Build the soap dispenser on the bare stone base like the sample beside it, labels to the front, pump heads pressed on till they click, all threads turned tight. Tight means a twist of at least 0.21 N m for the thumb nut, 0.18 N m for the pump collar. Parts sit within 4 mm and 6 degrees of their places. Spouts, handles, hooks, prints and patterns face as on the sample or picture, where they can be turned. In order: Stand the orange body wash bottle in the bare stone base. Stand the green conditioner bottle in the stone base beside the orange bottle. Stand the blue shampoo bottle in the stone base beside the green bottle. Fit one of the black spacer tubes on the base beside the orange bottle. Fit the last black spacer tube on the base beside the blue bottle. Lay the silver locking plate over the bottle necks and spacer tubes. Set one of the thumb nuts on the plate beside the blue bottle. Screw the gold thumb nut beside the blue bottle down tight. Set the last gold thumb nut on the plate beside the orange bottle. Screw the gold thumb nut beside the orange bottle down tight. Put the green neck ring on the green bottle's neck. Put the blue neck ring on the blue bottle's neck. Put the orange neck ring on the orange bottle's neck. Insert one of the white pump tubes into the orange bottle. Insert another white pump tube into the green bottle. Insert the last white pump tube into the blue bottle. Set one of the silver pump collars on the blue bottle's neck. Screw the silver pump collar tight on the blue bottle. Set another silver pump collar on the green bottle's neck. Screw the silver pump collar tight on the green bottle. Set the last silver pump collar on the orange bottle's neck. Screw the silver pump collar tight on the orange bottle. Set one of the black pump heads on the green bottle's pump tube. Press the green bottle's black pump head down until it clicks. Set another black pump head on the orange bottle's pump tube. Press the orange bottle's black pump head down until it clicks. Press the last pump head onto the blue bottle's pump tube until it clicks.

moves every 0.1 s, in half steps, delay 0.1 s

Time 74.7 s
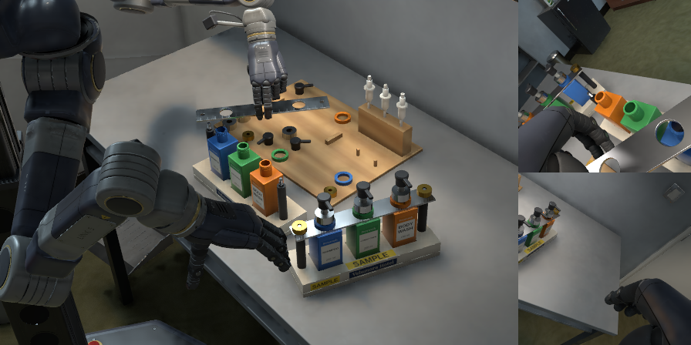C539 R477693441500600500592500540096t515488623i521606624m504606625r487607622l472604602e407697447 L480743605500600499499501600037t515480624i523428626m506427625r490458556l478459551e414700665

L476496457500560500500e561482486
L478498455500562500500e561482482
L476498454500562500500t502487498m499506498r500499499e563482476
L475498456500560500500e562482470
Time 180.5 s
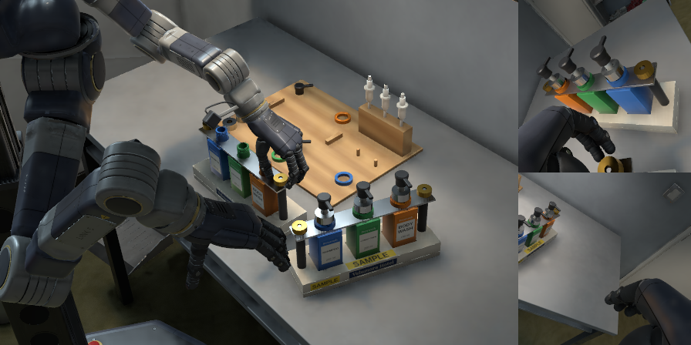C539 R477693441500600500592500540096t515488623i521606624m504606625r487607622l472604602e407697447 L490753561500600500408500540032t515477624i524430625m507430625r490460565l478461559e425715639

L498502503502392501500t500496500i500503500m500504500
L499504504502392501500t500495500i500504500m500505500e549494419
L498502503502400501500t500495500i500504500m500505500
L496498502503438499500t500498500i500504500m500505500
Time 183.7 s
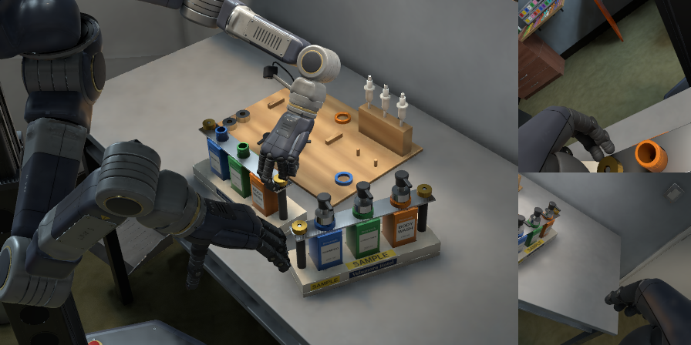C539 R477693441500600500592500540096t515488623i521606624m504606625r487607622l472604602e406698447 L490754561500600500564500577033t515477624i524429625m506430625r490460566l478461560e455691630

hold
L496500502500456500500
L496500502501410498500e444536573
L495498504501396498500
L496498502500398500500
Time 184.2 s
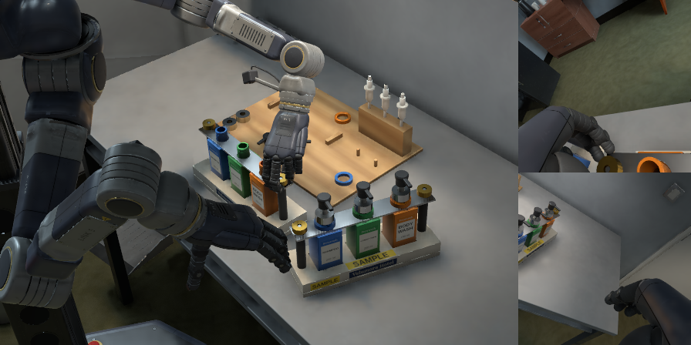C539 R478693441500600500592500540096t515488623i521606624m504606625r487607622l472604602e407697447 L490754561501600501526499597033t515477624i524429625m506430625r490460566l478461560e448695638

L497498501497404501500e446528543
L497498498498410499500
L497500498500414500500
L497500501500412500500
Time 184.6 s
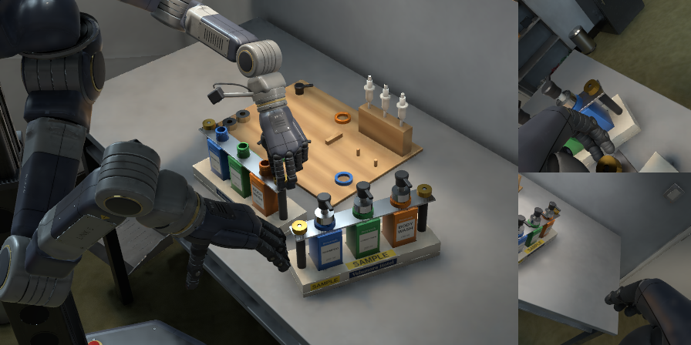C539 R477693441500600500592500540096t515488623i521606624m504606625r487607622l472604602e406698447 L489754561500600501457499590033t515477624i524429625m506430625r490460566l478461560e436702648

L499498502500410500500
L501498503500402500500
L501500503501396498500
L499502504503392499500e499534417
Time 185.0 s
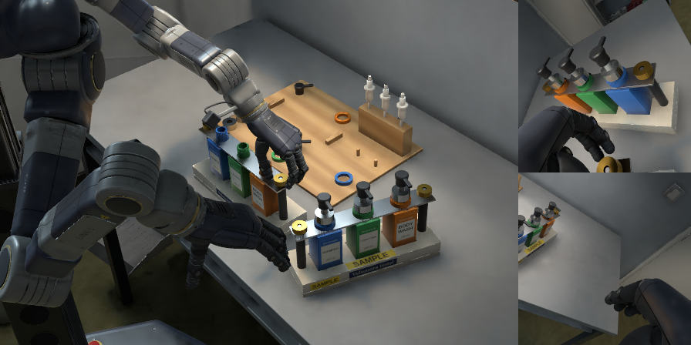C539 R477693441500600500592500540096t515488623i521606624m504606625r487607622l472604602e407697447 L490753560500600500405500531033t515477624i524429625m506430625r490460566l478461560e425716636

L498502503502392501500t500496500i500503500m500503500
L498502503502392501500t500495500i500504500m500504500e545496414
L498502503503398499500t500495500
L498498503503438499500t500496500i500504500m500504500
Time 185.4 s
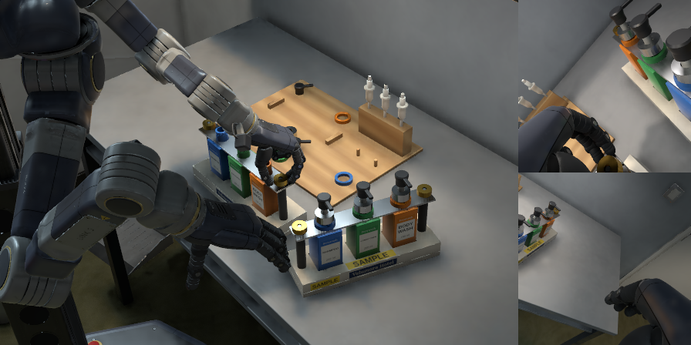C539 R478693441500600500592500540096t515488623i521606624m504606625r487607622l472604602e407697447 L490754561500600499412500453025t515473624i524433625m506433625r490460566l478461560e432717618

L496498502502488501500t500501500m500504501
L497500505502542501500t500501500i500504501
L497500505502584501500i500504500m500499500e464510565
L496500502500602500500t500498500i500500499m500501500
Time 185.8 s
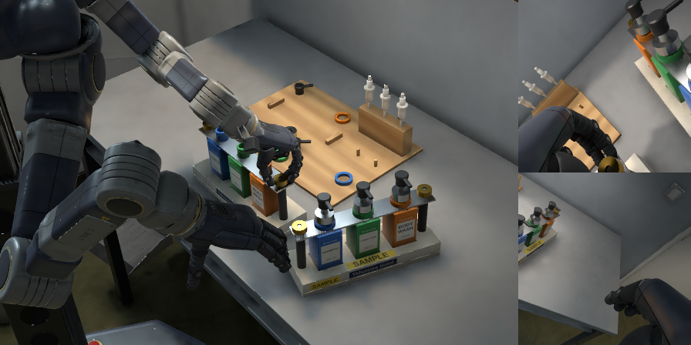C539 R477693441500600500592500540096t515488623i521606624m504606625r487607622l472604602e407697447 L490754561500600501406500467023t515474625i524435626m506436626r490460566l478461560e431718619

L496500499500606500500t501490498i499503498m500505498r500500499l501500499e470494579
L495500497500608500500t501484496i499507498m500508497r500500497l501500497
L497500498499608502500t501481494i498510497m500510496e517456580
L496498499497602501500r500500497l501500497
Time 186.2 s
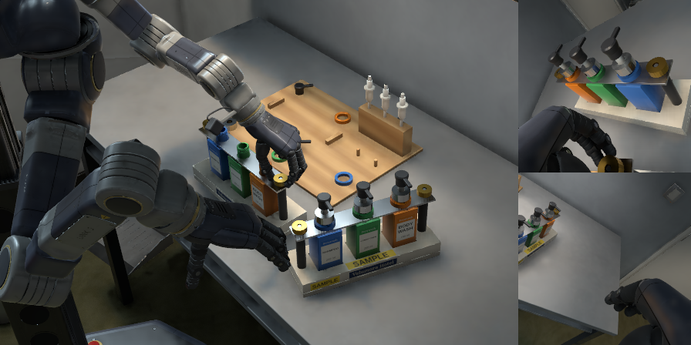C539 R477693441500600500592500540096t515488623i521606624m504606625r487607622l472604602e407698447 L490754561500600502411499545020t515471624i524435625m506436625r490460564l479461558e425716636

L494500501497596501500r500500497l501500498
L494500501499592502500i499509498l500500498
L494498501500590500500t502483495m499510496r500500497l500500498
L494498501499592502500
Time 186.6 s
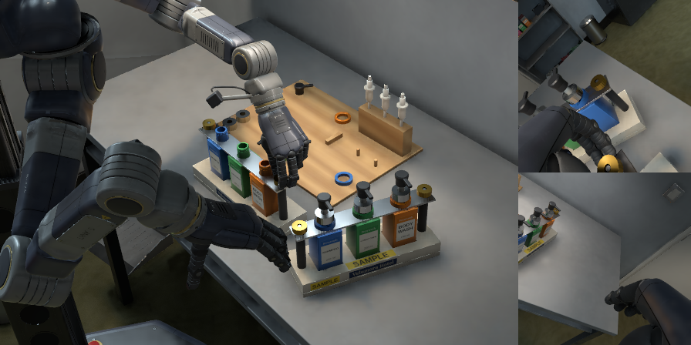C539 R478693441500600500592500540096t515488623i521606624m504606625r487607622l472604602e406697447 L490754561501600501463499593019t515470624i524435625m506436625r490460561l479461555e435703648

L494500501499596502500r500499497l500499498
L494498501499602502500t502489497i499506498m500507498r500500499l500500499
L494498501499606502500t500497500i500501500m500501500r500500501l500500501
L493498500499594502500t500501500i500499500m500499500e559462422
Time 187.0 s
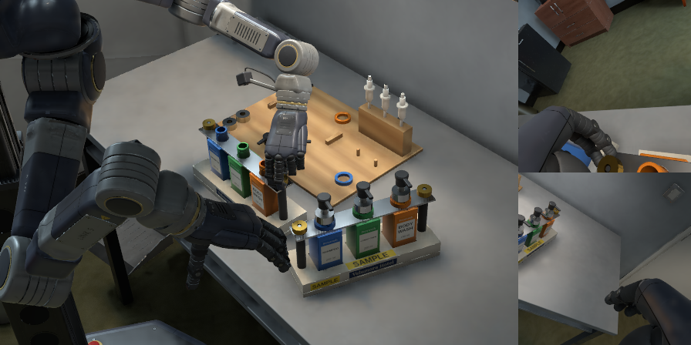C539 R477693441500600500592500540096t515488623i521606624m504606625r487607622l472604602e406698447 L490754561500600500544500590020t515471624i524435625m506436626r491460559l479460553e451693636

L493498500500552500500t500502500i500497500m500498500
L494498501500502500500t500502500i500496500m500496500
L496500502500448500500t500503500i500495500m501494500r500500501
L498500503501412498500t500503500i500497500r500500502l500500502e448532571
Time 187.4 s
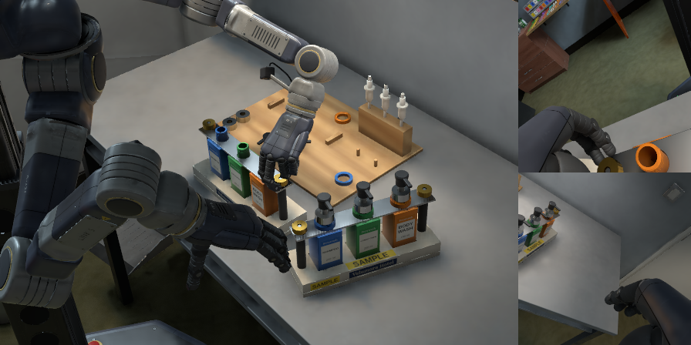C539 R477693441500600500592500540096t515488623i521606624m504606625r487607622l472604602e406697447 L490754561500600500556500583027t514475625i524431625m505433626r491460560l479460554e454691632

L498500503501400498500r500500504
L497498501500400500500e432542553
L498498499498404499500r499500503l500500502e433548529
L498498499498408499500
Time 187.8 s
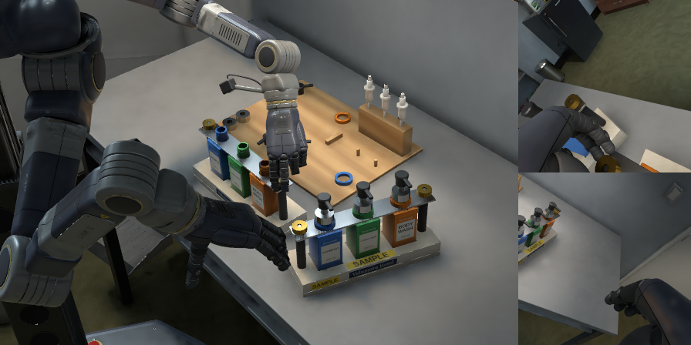C539 R477693442500600500592500540096t515488623i521606624m504606625r487607622l472604602e406698447 L490754561500600501485499599033t514477625i524429625m506429626r491460564l478460556e441699645

L497498501500408500500r500500502l500500502
L499498502500408500500
L499500502500404500500
L499500502503398499500l501500501
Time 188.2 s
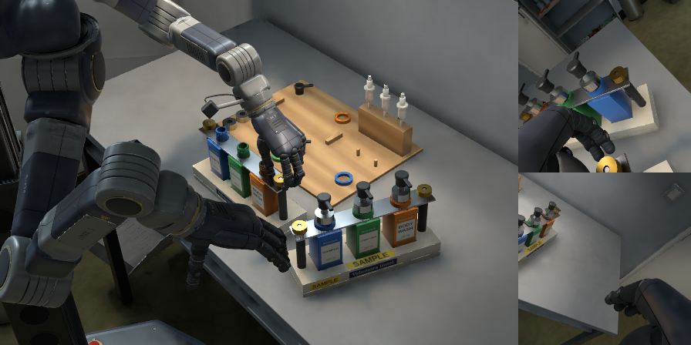C539 R477693441500600500592500540096t515488623i521606624m504606625r487607622l472604602e407697447 L490754560500600500419500559033t514477625i524429625m506429626r490460566l478460558e426713642

L499500502503394499500
L499502504503392499500e510524419
L498504506502390501500t501494500i500505500m500506500
L498502503502390501500e551488416
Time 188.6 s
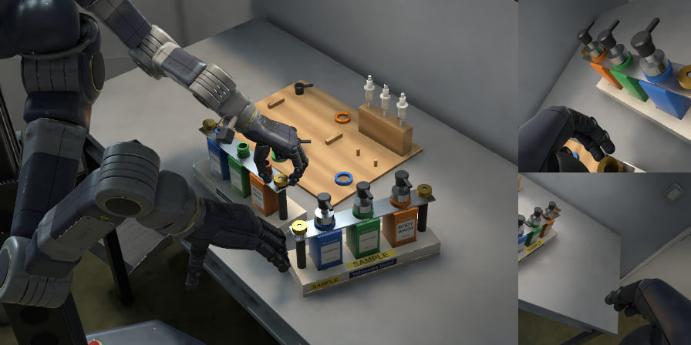C539 R477693441500600500592500540096t515488623i521606624m504606625r487607622l472604602e407698447 L490754561500600500400500493033t514477625i524429625m506429626r490460566l479460559e425719629

L496500502503412499500t500494500i500505500m500506500
L496498502503456499500t500499500i500505500m500506500
L496500502502488501500i500505500m500501500
Lt501495498i499502499m500503498
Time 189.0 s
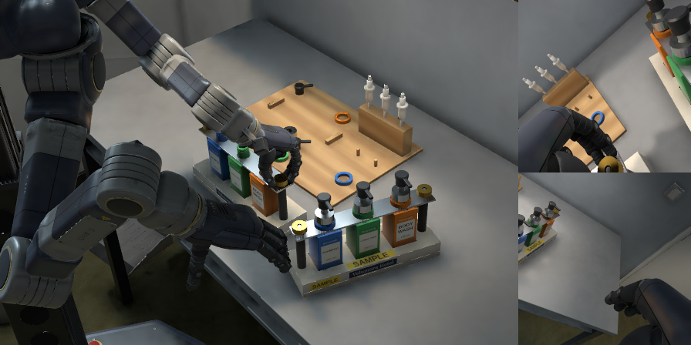C539 R478693441500600500592500540096t515488623i521606624m504606625r487607622l472604602e407697447 L490754561500600500417500445023t514473625i524436626m507435626r490460566l479460559e432717615

Lt502487496i499504498m500506497r500500498l500500498
L496500502502520501500t502485496i499505498m499507497r500500497
L498500503502564501500i499506498l500500497
L498498503500596500500r500500497e456512574
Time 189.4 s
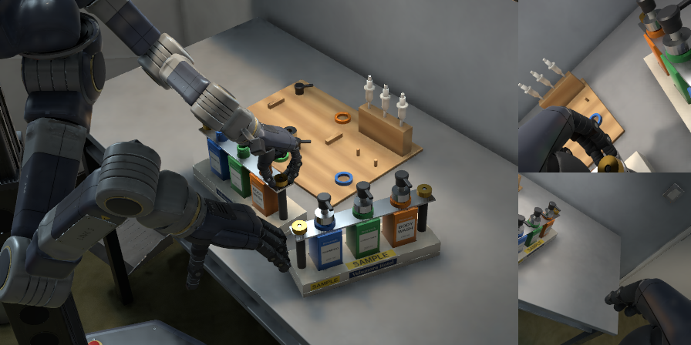C539 R477693441500600500592500540096t515488623i521606624m504606625r487607622l472604602e406697447 L490754561499600501406500465020t516471624i524435625m506436625r490460563l479460557e429718620

L498498503498606499500t500486496i499507498r500500497l501499498
L499500502498606499500t499485496i499508498m500507498r500500497l501499498e474492577
L497498501500606500500t499483495i499509498m500508497r500500497l500499498
L497498501500606500500t500482495l500500498
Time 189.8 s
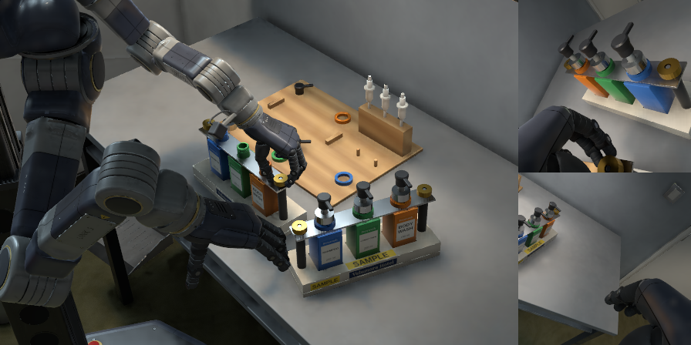C539 R477693442500600500592500540096t515488623i521606624m504606625r487607622l472604602e407698447 L490754561500600501406500533020t516470624i524435625m506436625r491460560l479459555e423718633

L497500501499600502500t500483495i498510497m500509496r500499497l500500498
L496500502499594502500l500500498
L496500502499594502500
L496500502499594502500r499499499l500499499
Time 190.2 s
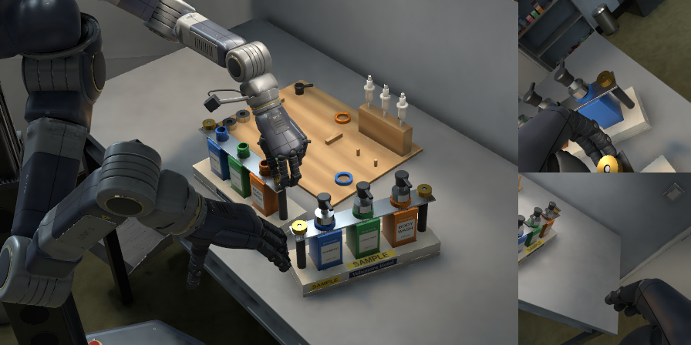C539 R478693441500600500592500540096t515488623i521606624m504606625r487607622l472604602e407697447 L490754561500600501454499589019t515470624i524435625m505436625r491459557l479459552e431707646

L496500502500596500500
L496500502500600500500t501484495i499508497m500508497
L496498502499604502500t500493498i500504499m500504499e569458436
L497498501499606502500t500501500i500499500m500499500r501500500l500501500
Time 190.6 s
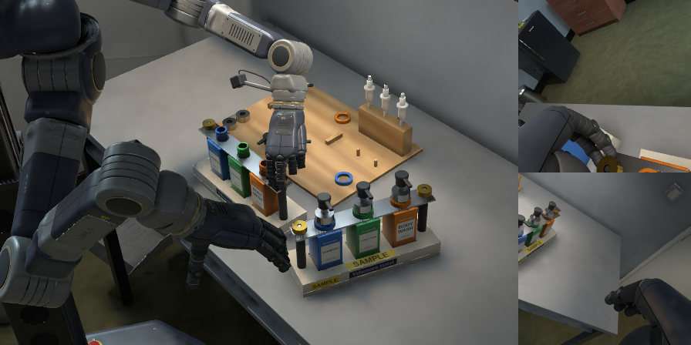C539 R477693441500600500592500540096t515488623i521606624m504606625r487607622l472604602e406697447 L490754561501600501535499594020t514470624i524435625m505436625r490458557l478458551e449695638

L496498499497574501500t500502500i500498500m500499500
Lt500503500i500497500m500497500
L496498502500474500500t500503500i500496500m500496500
L498500503501426498500t500503500i500496500m500495500r500502502l501501502e459526562
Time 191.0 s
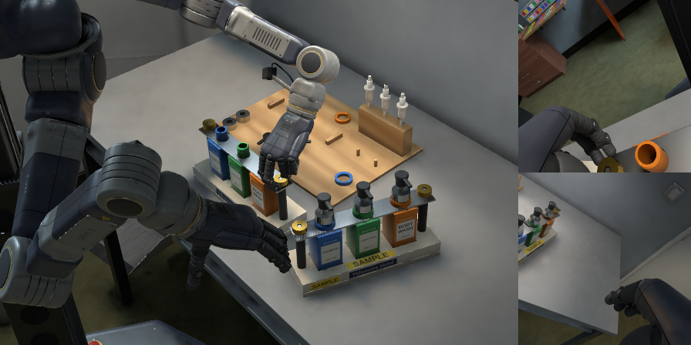C539 R477693441500600500592500540096t515488623i521606624m504606625r487607622l472604602e406697447 L490754561500600500556500583027t515475624i524432625m505433626r491458557l478459551e452693632

L498500503501402498500t500503500m501497500r499501506l501501505
L496498502500398500500t500502500
L497498501500402500500r500500503
L498498499500408500500r500500502l500500502e454522531
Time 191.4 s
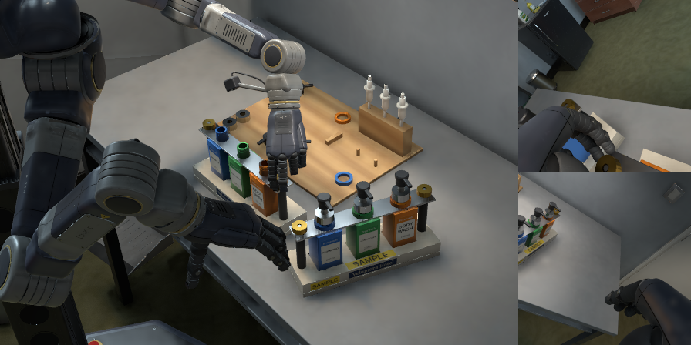C539 R477693442500600500592500540096t515488623i521606624m504606625r487607622l472604602e406698447 L490754561500600501494499600032t515477624i524429625m506430626r490460562l479460556e442698644

L497498498500414500500r500500502
L497498501498414499500l500500502
L499498502498410499500r500500502l500500502
L499500502500404500500r500500502
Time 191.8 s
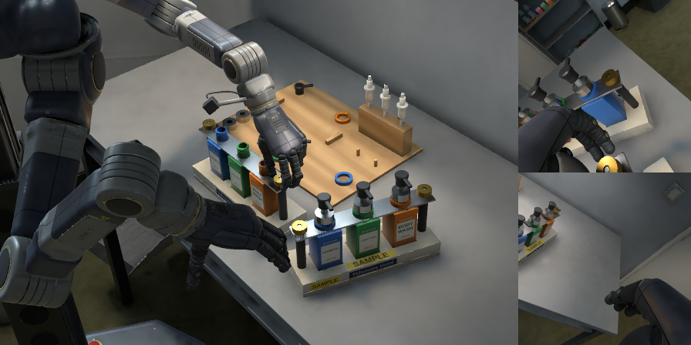C539 R477693441500600500592500540096t515488623i521606624m504606625r487607622l472604602e407697447 L490754561500600500434500575032t515477624i524429625m506430626r490460564l479460558e432705647

L499500502503398499500
L499500502503392499500
L499502504502392501500t500498500i500501500m500502500e517520417
L498504506502392501500t500495500i500504500m500505500
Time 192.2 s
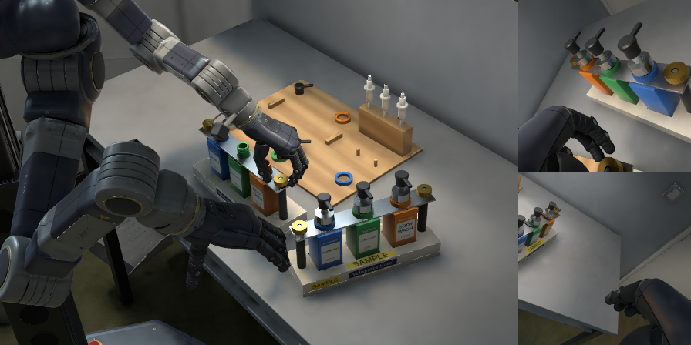C539 R477693441500600500592500540096t515488623i521606624m504606625r487607622l472604602e407697447 L490754560500600500400500507032t515477624i524429625m506430626r490460566l478460559e425718632

L499502504503392499500m500505500e550488413
L496500502503424499500t500496500i500504500m500506500
Lt500501500i500504500m500506500
L498500503502526501500i500504500m500501499
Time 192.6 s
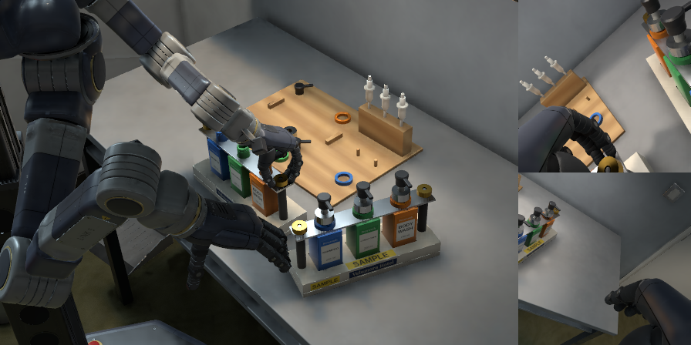C539 R478694441500600500592500540096t515488623i521606624m504606625r487607622l472604602e407697447 L490754561500600500416500446023t514474625i524435625m506436626r490460566l478460559e433717616

L496500502502574501500i500504500e469510559
L495500504500600500500i500502500
L494500501500606500500t501493499i499502499m500505499e462498579
L494500498500608500500t501486497i499506498m500508498r500500497l500500498
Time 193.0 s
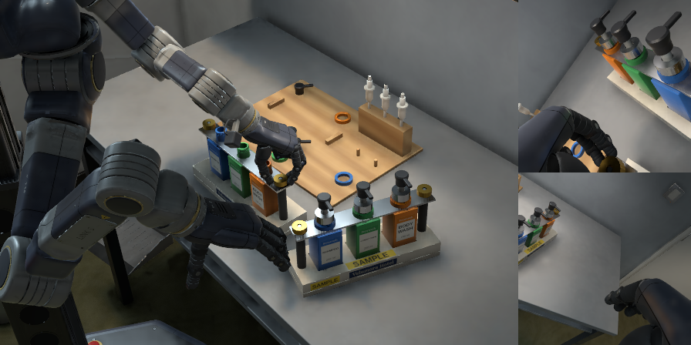C539 R477693442500600500592500540096t515488623i521606624m504606625r487607622l472604602e407697447 L490754561500600500400500500024t515474624i524435626m506436625r490460566l478460559e426718627

L496500499500608500500t502481495i498510497m500510497l501500497e513462580
L496500499499604502500r500500497
L494500501499598502500m499510496r500500497l501499498
L494500501499594502500r500500497l500500498
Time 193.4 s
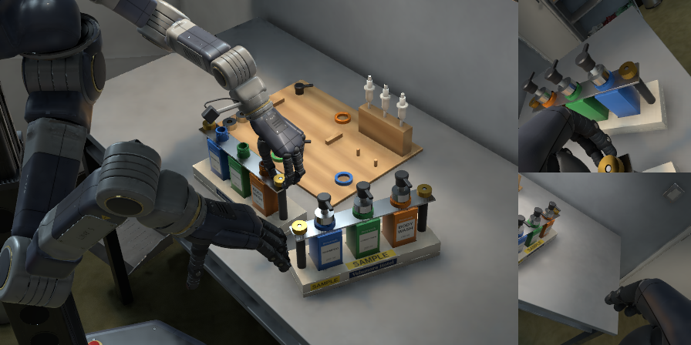C539 R478693441500600500592500540096t515488623i521606624m504606625r487607622l472604602e407698447 L490754561501600501436500577020t515471624i524435625m506437625r490460562l479460556e431707646

L494500501499590502500t501484495r500500497l500500498
L494500501499590502500
L494500501501594503500r500499497l500499498
L494498501501598503500t500487496i499509497m500508497r500500498l500500498
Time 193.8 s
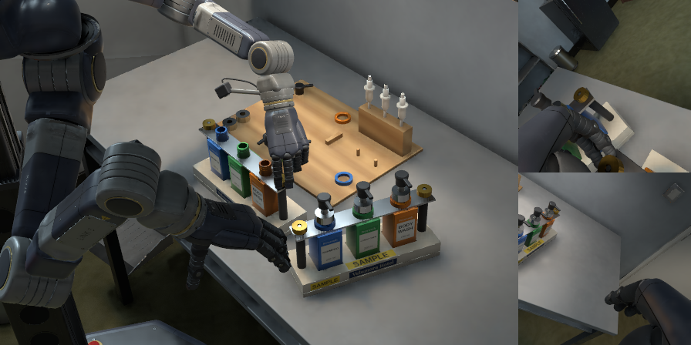C539 R477693441500600500592500540096t515488623i521606624m504606625r487607622l472604602e406698447 L490754561501600501490500600019t516471624i523435626m505438625r490460559l479460554e440698647

L492498502499602502500t499494499i500504499m500503499r500500499l501500500
L490498500499604502500t499501500i500501500m500499500r500500502l500500501
L489498502501574503500t499502500i500499500m500496500r500500502e546468434
L492496502t499503500i500498500m501496500l500500501
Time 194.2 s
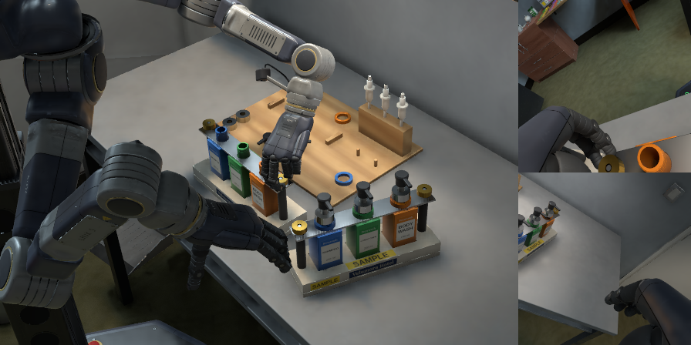C539 R478693441500600500592500540096t515488623i521606624m504606625r487607622l472604602e406698447 L490754561500600500562500578023t517473624i524434626m505436625r491460559l479460554e454690631

L496498502500506500500t499503500i500496500m500496500
Lt498504500i500496500m501494500r500500502l500501502
Lr500501503l500501504
L497498501500498500500t499501500m501497500
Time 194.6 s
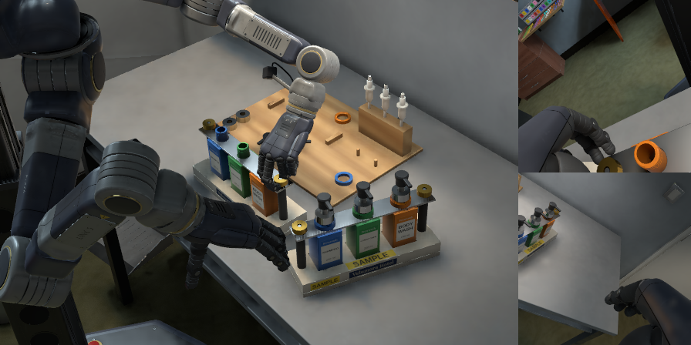C539 R477693442500600500592500540096t515488623i521606624m504606625r487607622l472604602e406698447 L490754561500600499564500577031t516477624i524430626m505431625r491460561l478460555e455690630

L497500501500464500500r500500502l501501502
L498502503503422499500r500500502l500500502
L497500505501400498500e440532575
L495498504500396500500r499500502l500500501
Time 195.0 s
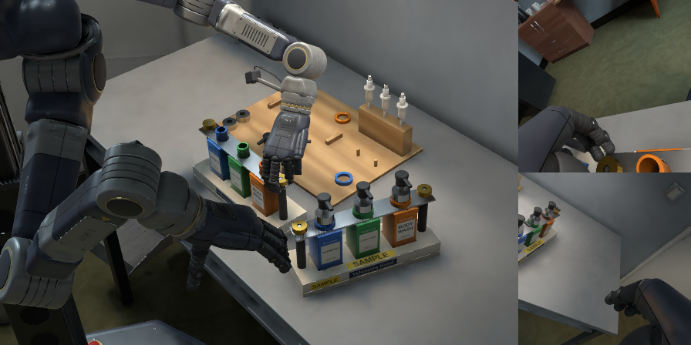C539 R478693441500600500592500540096t515488623i521606624m504606625r487607622l472604602e407698447 L490754561501600501531499595033t515477624i524429626m506429625r491460564l479461559e450694637

L494498501499400502500e432546538
L498498499498408499500i500502499
L499498497498428499500t500495500m500504500
L500498500500462500500i500501500r500499501
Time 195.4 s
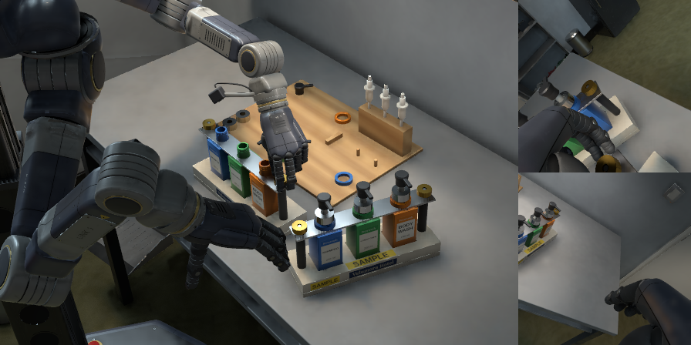C539 R477693441500600500592500540096t515488623i521606624m504606625r487607622l472604602e407697447 L490754561500600500456500590031t515476624i524430625m506430625r490460565l478461560e434704647

L499500502500488500500t500495500i500499500m500504500
Lt500496500m500504500
L498500503500508500500t500501500m500504500
L498498503500518500500t500499500m501500500
